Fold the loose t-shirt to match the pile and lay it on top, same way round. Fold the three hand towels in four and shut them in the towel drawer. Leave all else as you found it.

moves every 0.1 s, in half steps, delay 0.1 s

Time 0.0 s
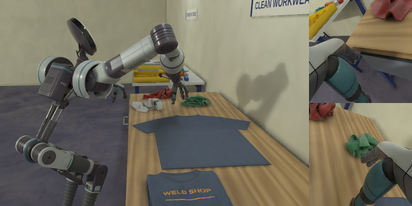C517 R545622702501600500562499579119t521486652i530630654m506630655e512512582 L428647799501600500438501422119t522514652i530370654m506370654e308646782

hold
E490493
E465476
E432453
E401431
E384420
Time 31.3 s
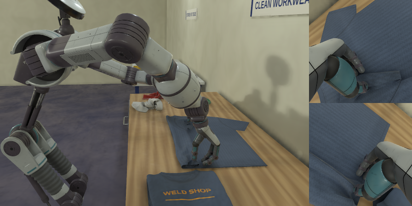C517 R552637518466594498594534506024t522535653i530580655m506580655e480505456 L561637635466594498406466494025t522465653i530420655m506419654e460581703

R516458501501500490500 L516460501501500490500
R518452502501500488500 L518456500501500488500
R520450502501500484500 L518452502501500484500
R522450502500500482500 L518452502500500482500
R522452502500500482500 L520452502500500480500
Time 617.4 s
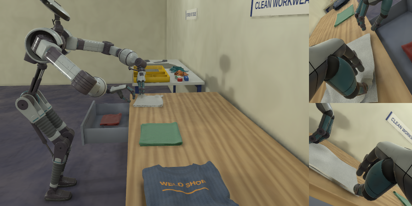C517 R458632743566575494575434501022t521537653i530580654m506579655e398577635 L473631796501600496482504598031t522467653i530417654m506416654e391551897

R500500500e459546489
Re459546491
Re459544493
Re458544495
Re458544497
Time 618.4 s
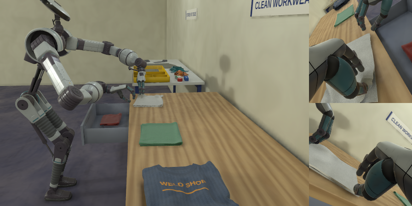C517 R458632743565575494576435501022t521537653i530580654m506579655e377600632 L473631796501600496482504598031t522467653i530417654m506416654e391551897

Re454542508
Re454544510
Re453544512
Re452542516
R500500500e450544518
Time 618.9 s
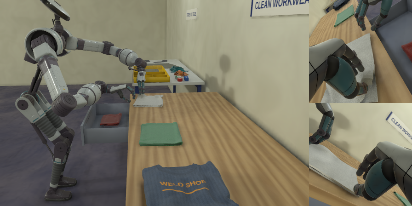C517 R458632743565575495576434501022t521537653i530580654m506579655e365611635 L473631796501600496482504598031t522467653i530417654m506416654e391550897

Re450544520
Re449542523
R500498500e448542527
R500498498500498500500t500497500i500502500m500503500e453534522 L500496500t500503500i500497500m500498500
R498492498501490508500t500494500i500506500m500506500e480506497 L500486500t500506500i500494500m500494500
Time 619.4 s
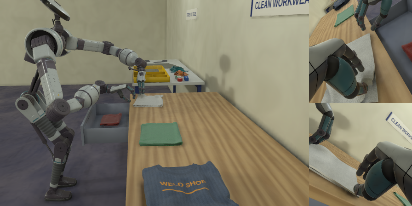C517 R458632743565576495576435501022t521537653i530580654m506579655e353621641 L473631796501600496482504598031t522467653i530417654m506416654e391550897

R498482498501482516500t500491500i500509500m500509500e511472470 L504472499t500509500i500491500m500491500
R501474496500478520500t500489500i500511500m500510500e530452455 L509468495500502500500t500510500i500490500m500490500
R501476496500478522500t500489500i500511500m500511500e537446452 L516474493
R502476498502476523500t500492500 L522482490500504500500
R502476500502476523500 L528486489500506500500
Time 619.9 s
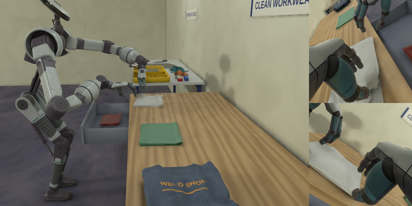C517 R457628743553585504583447514051t521523653i530594654m506594655e355616634 L475625795501600496483504598054t521479653i530404654m506404654e392548896

R504476503500474522500 L531490487500508500500
R505480505498474520500 L533492486500508500500
R507484507495472517500 L533492486500506500500
R508488510494470513500 L531492487500506500500
R510490510494468511500 L531490487500506500500
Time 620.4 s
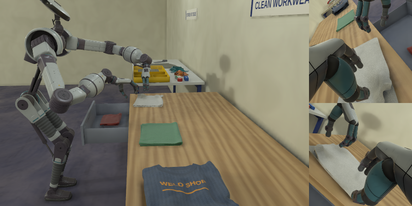C517 R457623745537592512586462535056t521520653i530596654m506596655e364602626 L484622791500600496489504599056t521480653i530404654m506404654e398549889

R508492512494468513500 L531490487500506500500e526494468
R510492512494470513500 L531490487502506500500
R510492514494470513500 L533490488502506500500
R510494514494470511500 L531494485500506500500
R512490514492470511500 L531492485500506498500
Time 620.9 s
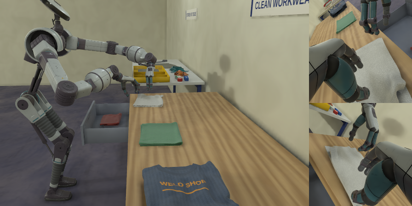C517 R459621748523596514576473559056t521520653i530596654m506596655e374590622 L492620788500600497495503600056t521480653i530404654m506404654e404549881

R512492514492470513500 L529494485500506498500
R511492516494470513500 L531496483500506500500
R513496519494468513500 L530500481500504500500
R515496521494468511500e549468521 L528502479500504500500
R516496525493468507500 L528504479500504498500
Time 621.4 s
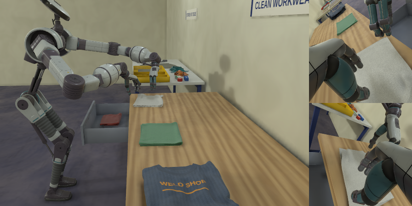C517 R461619753510599512559484579056t521520653i530596654m506596655e385581625 L499619783500600496500504600056t521480653i530404654m506404654e410550871

R517498531493470505500 L528506479500504498500e521498459
R520502536493470503500 L528504481500504500500
R521506540495468503500 L528502481500504500500
R521508540495468503500 L526506478
R522504538495470503500 L526504480502504498500
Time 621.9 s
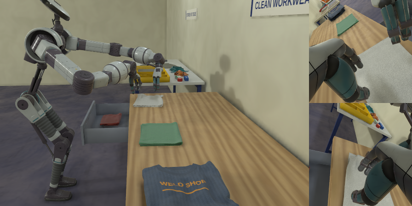C517 R466620761504600509535491593056t521520653i530596654m506596655e397577634 L507620778499600496504504600056t521480653i530404654m506404654e415551860

R518502536494474501500 L524504482
R515504531496476501500 L521502483
R514504527496480501500 L517502485500502500500
R512502522496484501500 L515500486
R511502518496486501500 L514502490500502500500
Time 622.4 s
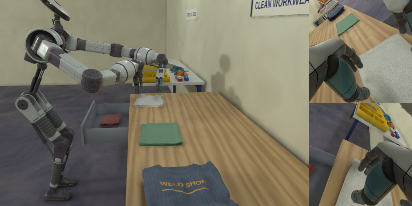C517 R470621769501600505514495599056t521520653i530596654m506596655e407577646 L512621774499600496506504600056t521480653i530404654m506404654e419552850

R507502516498488500500 L511502494
hold
R500500502500498500500
hold
hold
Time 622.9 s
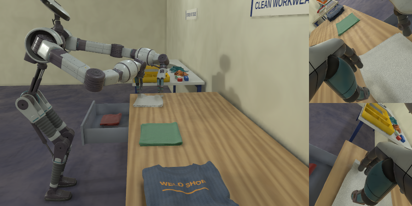C517 R471621772500600504507496600056t521520653i530596654m506596655e410577651 L514621773499600496507504600056t521480653i530404654m506404654e421552846

R502510500 L500508500
R502520500 L498518498
R502530502 L496530497
R502532502 L496534497e498512498
R500536500 L496536499
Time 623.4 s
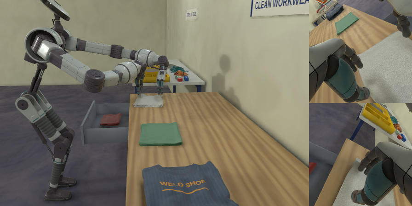C517 R472625772500600504507496600056t521520653i530596654m506596655e409578652 L513625772499600496507504600056t521480653i530404654m506404654e420554845

R500538500e496510501 L496536499
R502536500 L494536499
R502536502 L494538497
R500538502 L496538499
R500536502 L498536498
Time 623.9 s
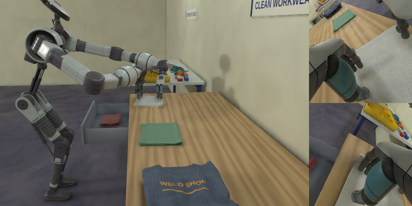C517 R472635772500600504507496600056t521520653i530596654m506596655e408582653 L512635772499600496507504600056t521480653i530404654m506404654e420558844

R500530500 L498530500
R498524500 L498524498
R500512500 L500514500
Lt500501500
hold
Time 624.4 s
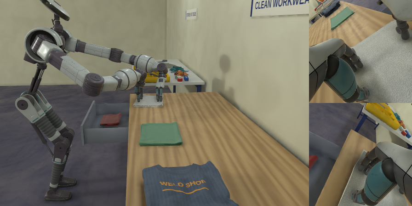C517 R472640772500600504507496600056t521520653i530596654m506596655e407585654 L512639772500600497507503600056t521480653i530404654m506404654e419562842

hold
Rt501502501i500499501m500498500 L500508500t500498500i500501500m500501500
Rt501506500i500496500m500495500 L500506500t500495500i500504500m500505500
Ri500495500
Ri500494500m500495500 Li500504500m500505500
